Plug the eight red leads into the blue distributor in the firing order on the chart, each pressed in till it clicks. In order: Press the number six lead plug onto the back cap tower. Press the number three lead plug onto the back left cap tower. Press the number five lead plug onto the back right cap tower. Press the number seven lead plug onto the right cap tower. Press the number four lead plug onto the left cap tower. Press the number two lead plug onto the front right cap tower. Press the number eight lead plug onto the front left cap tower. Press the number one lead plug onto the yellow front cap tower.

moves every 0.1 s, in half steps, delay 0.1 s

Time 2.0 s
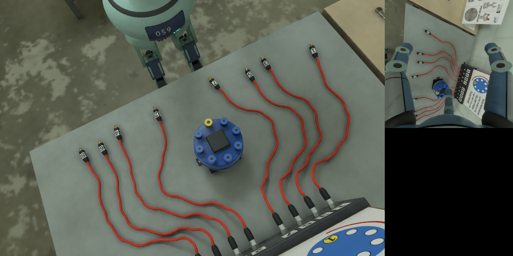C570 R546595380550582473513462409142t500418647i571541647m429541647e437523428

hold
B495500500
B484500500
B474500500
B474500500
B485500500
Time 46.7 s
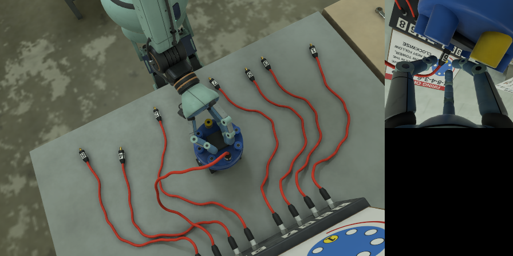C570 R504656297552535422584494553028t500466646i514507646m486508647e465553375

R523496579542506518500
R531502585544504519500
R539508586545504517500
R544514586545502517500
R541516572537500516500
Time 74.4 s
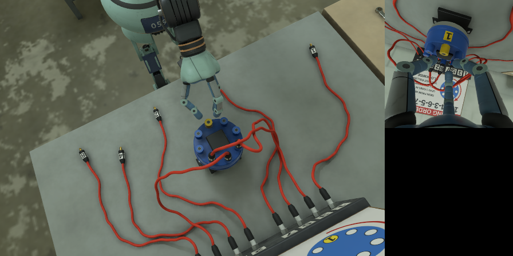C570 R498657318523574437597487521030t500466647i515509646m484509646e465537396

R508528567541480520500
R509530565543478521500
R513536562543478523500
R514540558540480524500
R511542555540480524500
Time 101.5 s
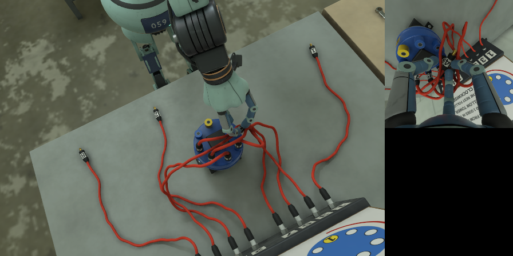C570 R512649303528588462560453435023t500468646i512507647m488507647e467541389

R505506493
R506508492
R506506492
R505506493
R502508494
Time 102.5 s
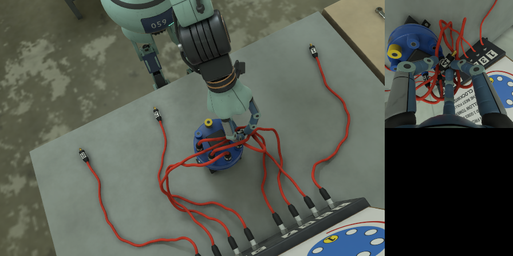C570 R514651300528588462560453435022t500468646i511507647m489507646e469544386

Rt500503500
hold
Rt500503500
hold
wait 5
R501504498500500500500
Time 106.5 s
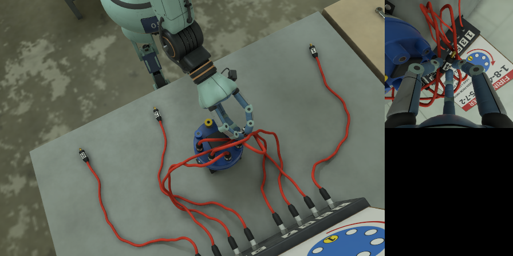C570 R514653300550550429536414465017t500479650i512508648m489508647e468546383

Rt500518495i493492494m504492497
Rt500525488i493489494m505489496
Rt500528484i493486493m506486494
hold
hold
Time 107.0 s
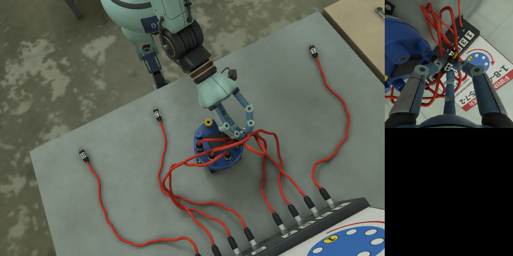C570 R514653300551550429536414465015t500484650i510511647m489510648e468546383

R501502494t500516492i499491499m501491498
R500500496t500523487i499486498m502486497
R498486504498500499500t500527484i497483496m504483495
R498470510494498499500t500527483i493481494m507481493
R496468514484494506500i491481492m509480492
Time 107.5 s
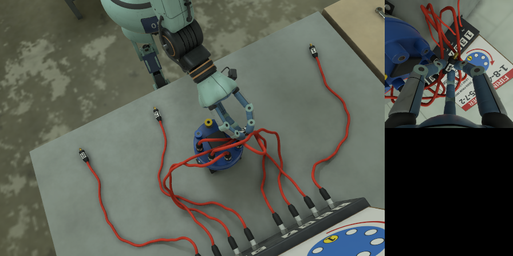C570 R514652301551549429536413466016t500485649i511512648m489512648e468545384

R496478514477492512500i491480491m509480491
R496486514471490516500
R497488512465488520500
R497490512465490522500
R495494511466492523500
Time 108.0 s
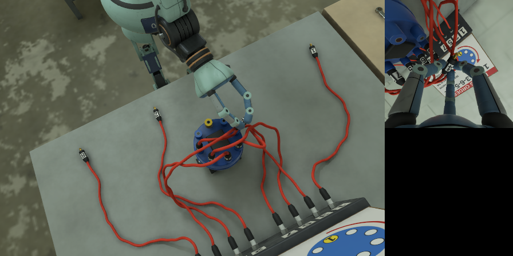C570 R513645304552538424548413489015t500485649i510511648m489511648e467543386

R496496509468492523500
R496498509467492525500
R497498507467494525500
R499500508467496525500
R499500508467498527500
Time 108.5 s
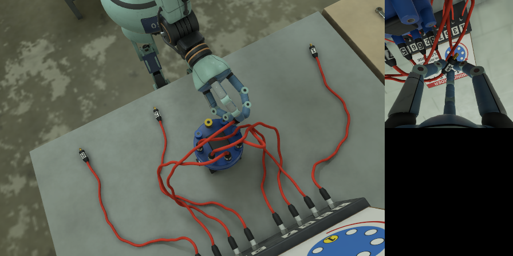C570 R512644307551525418566427519015t500485649i510511648m489511648e470546383

R499502508468500528500
R497504507468500528500
R498506506470500529500
R498504506470502529500
R499506506470504529500
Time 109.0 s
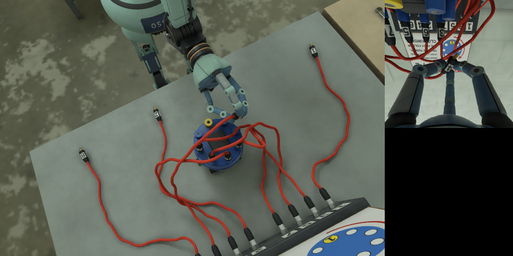C570 R511644308547512413581456538014t500485649i510511648m489510648e474552379

R500508504470504529500
R498508504472504529500
R498510504476506527500
R499512502479506524500
R498518499487504516500
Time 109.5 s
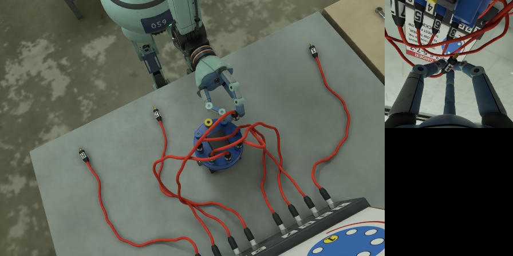C570 R511646310542500409590490542014t500485649i510511648m489510648e480560374

R499522497494502508500
R498514499
R500504500499500502500
hold
hold
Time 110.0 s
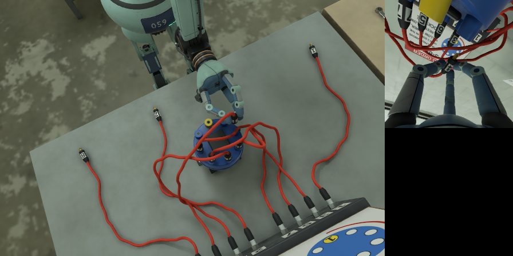C570 R511649309541497409591500541014t500484649i510511648m489510648e482565372

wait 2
R502508505498500506500
R503518508496500509500
R505522504496500509500
R505520498495500507500
R506516492
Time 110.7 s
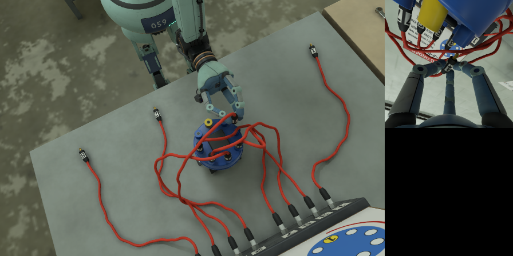C570 R511652310541498409591505541014t500484649i510511648m489510648e483568370

R507510488499500502500
R505506489
R504504491
R505504493
hold
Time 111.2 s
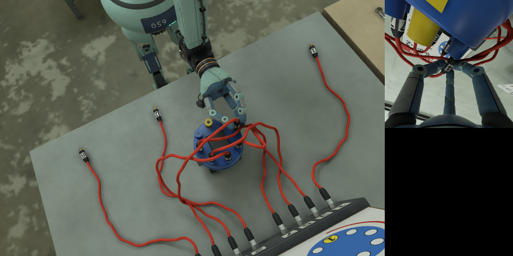C570 R512655307541497409591507540014t500484649i510511647m489510648e484571369

R500504500
R500506500
R500508500
R500508500
R500506500
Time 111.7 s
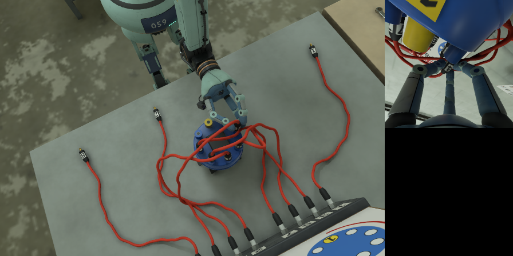C570 R513657307541497409591507540014t500484649i509511647m489510648e485572368

hold
R502502501
hold
hold
R500508500
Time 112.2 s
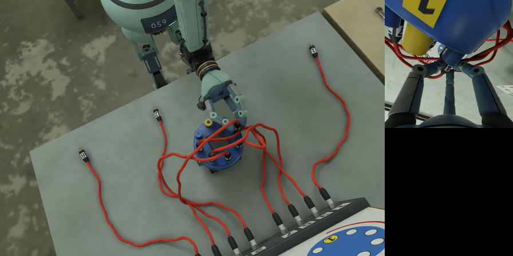C570 R513657307541497409591507540014t500484649i509511647m489510648e485573368

R500514500
R500518500
R500518500
R502522501
R502522501
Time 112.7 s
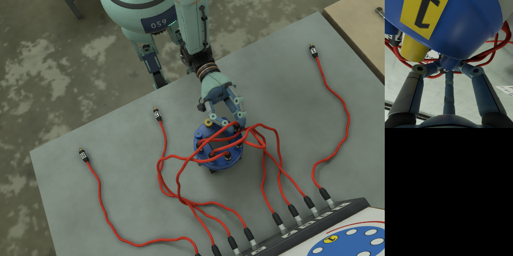C570 R513659307541496409591507540014t500483649i507511647m487508648e485576367

R502518501
hold
R502510501
R502504501
R502500501
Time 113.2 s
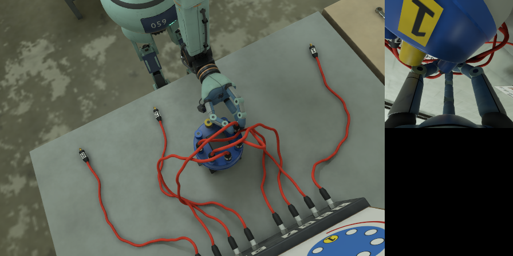C570 R513660307541496409591508540014t500483649i507510647m487508648e486577366

R504498502
hold
R504500502
hold
hold
Rt500491498i503502500m498499498
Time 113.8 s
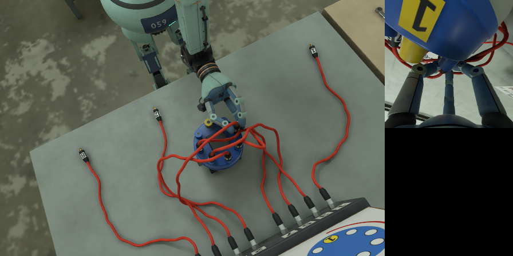C570 R513660307540497409591507540014t500483649i508510647m488508648e485576367

Ri504503500m495499498
Rt500491497i505504500m493500499
Rt500491497i504503501m495500499
Rt500485499i501499500m500501500
Rt500490501i500496500m504500501
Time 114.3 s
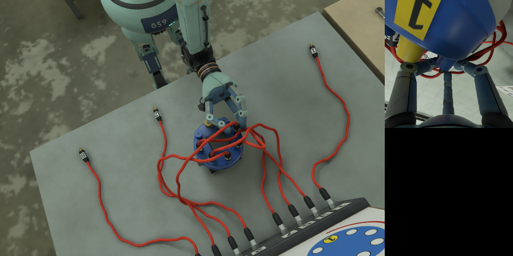C570 R513660307541497409591507540028t500471645i512513647m482507646e486576367

Rt500496502i500495500m504500501
Rt500502501i501496500
Rm502500500
Ri501496500
Ri502495499
Ri503493499
Ri503492499
R499500506i503492499
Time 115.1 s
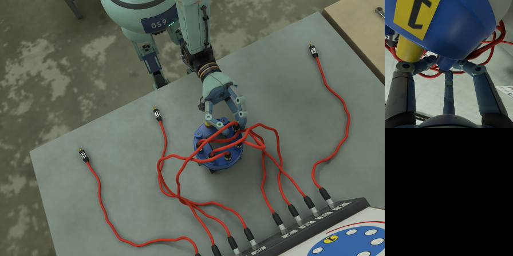C570 R513660307541497409591507541028t500465647i513509647m487508647e486576367

R500498511502500501500i503492499
R496494514507500503500i501493499
R491490516513500506500i499497499
R484486522520500509500i497501499
R476484525527500514500i494504499
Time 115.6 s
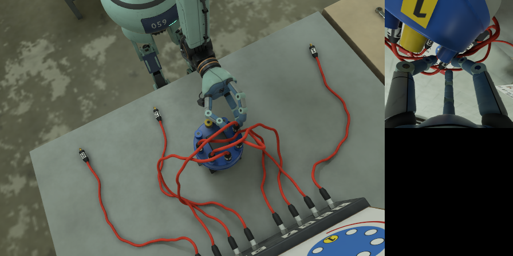C570 R513659310541503409591507541028t500465647i516504647m487508647e485571369

R467486527534500517500t500501500i498505500
R458490532542500518500i500503501
R451494533543502521500
R446500529543502521500
R443506526545504522500i501500500
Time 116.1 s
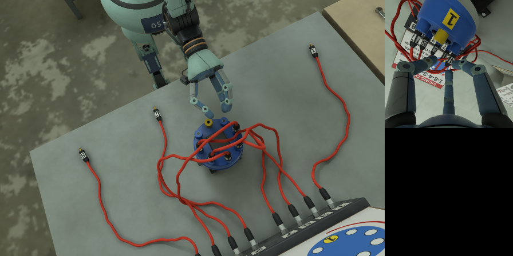C570 R503657318537538415590508543027t500466647i512508647m487508647e473548383

R441510525545506522500
R441516520545506522500
R441520516545506522500
R442524514543506521500
R442526512543506521500
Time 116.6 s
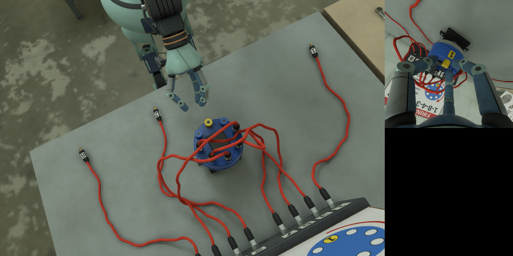C570 R485662325522575438590509542027t500466647i513508647m487508647e461535396

R444532509546506520500
R446536505546506520500
R444538504544506519500
R443540502545508517500
R447546501547506518500
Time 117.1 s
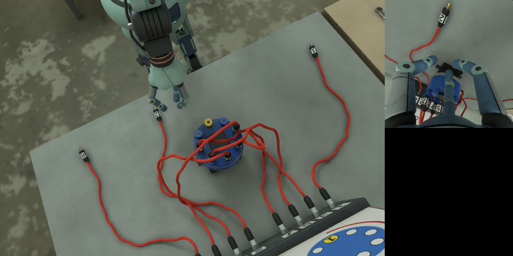C570 R469671329503596473591509541027t500466647i513508647m487508647e458538391

R454550500545506517500
R461550499539506515500
R470548500532504512500
R480544500523502508500
R488536502515500504500
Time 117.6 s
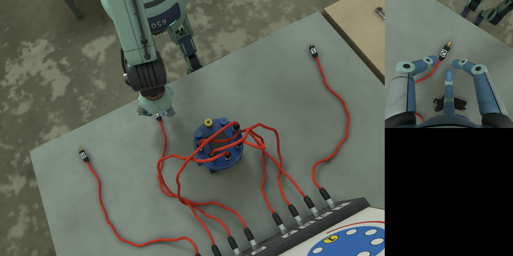C570 R457684330488599512592506539027t500466647i513508647m487508647e458553373

R494520499
R498506499
hold
hold
R502508501
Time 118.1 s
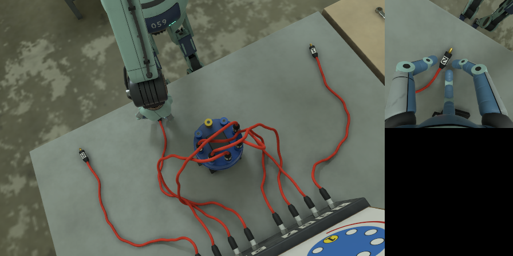C570 R455689330486597519592506539027t500466647i513508647m487508647e458558368

R502516501
R500520500
R501520498
R500518500
R500512500
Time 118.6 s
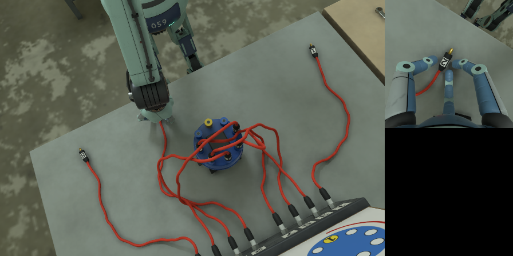C570 R455693330486597518592506539027t500466647i513508647m487508647e459561366

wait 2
Rm499499500
Rm498499501
Rt500510500i497498500
Rt500509503m503498500
Rt500509503m506497500
Rt500512501m508496500
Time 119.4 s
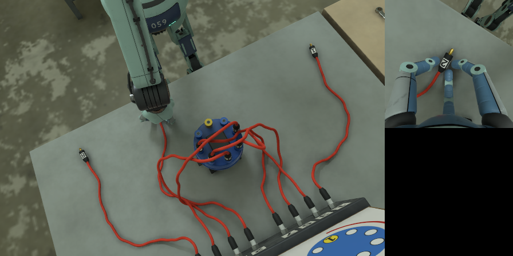C570 R455694330486597518592506539021t500473648i512507647m487507647e459561366

Rt500514499m504499500
Rt500516497m500500499
Rt500517495m497499498
Ri499497500m494498499
Ri499494499m494494498
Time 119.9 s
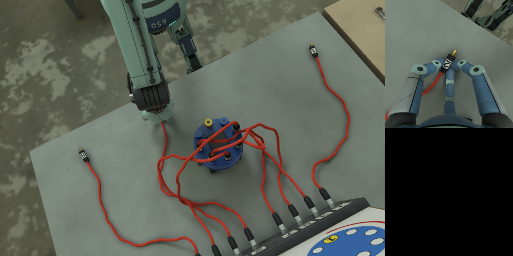C570 R455694330486597518592506539014t500482651i510509647m490510648e459561366

Ri500490499m496489497
Ri500487497m499486496
hold
hold
Rt500515493i500497499m505499501
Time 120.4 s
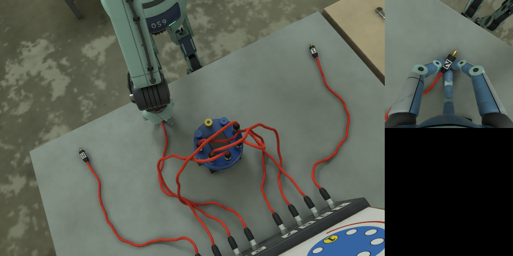C570 R455694330486597518592506539015t500482651i510508647m486507646e459561366

Rt500526486i501495498m508498500
Rt500527485i501493498m509499500
Rt500527484i500489497m508494499
Rt500526483i497484495m506486497
Ri493481493m506482495
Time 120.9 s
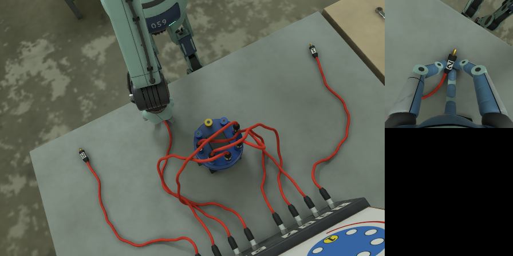C570 R455694330486597518592506539015t500488647i513511648m491515649e459561366

hold
hold
hold
Rt500491498i497494497m491490499
Ri495492496m487492500
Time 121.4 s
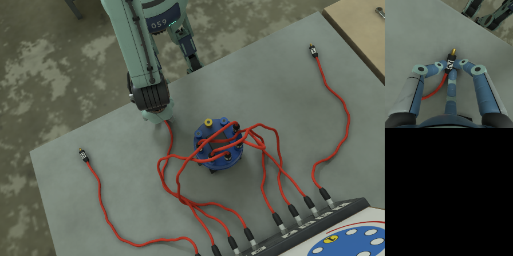C570 R455694330486597518592506539015t500488647i514510648m492515649e459561366

R499504502t500491497i494490494m486493499
Rt500491497i494491495m487493498
Rt500491496i496494497m492494498
Rt500488498i498499500m499496499
Rt500487501i502505503m510502501
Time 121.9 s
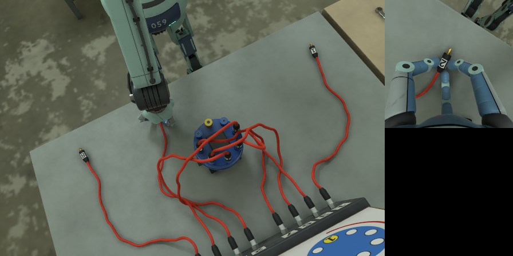C570 R455694330486597518592506539024t500470643i508500643m478501645e459561366

Rt500495503i504506503m511505501
Rt500501503i503505502m512507501
Rt500505502i502503501m506504500
Rm501501500
Rt500502501m498499500
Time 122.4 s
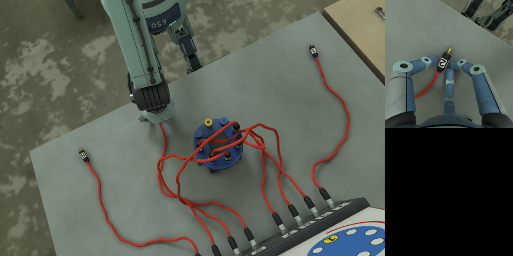C570 R455694330486597518592506539024t500465646i511506646m491508647e459561366

Rt500509500i499499500m499498500
Rt500508503
Rt500508503
Rt500510502i500500501
Rt500510501
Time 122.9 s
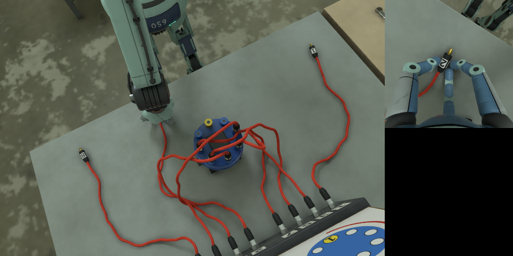C570 R455694330486597518592506539017t500473649i510506646m490506646e459561366

Rt500511501
Rt500513499
Rt500515497i499499499m499498500
Ri499497499m499496500
Ri499495498m499493499
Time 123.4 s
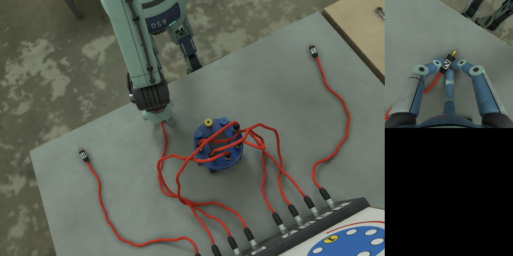C570 R455694330486597518592506539014t500481652i510508647m490509647e459561366

Ri499492497m500490498
Ri499490497m500488497
hold
R502500501500500500500
R502486501494498499500
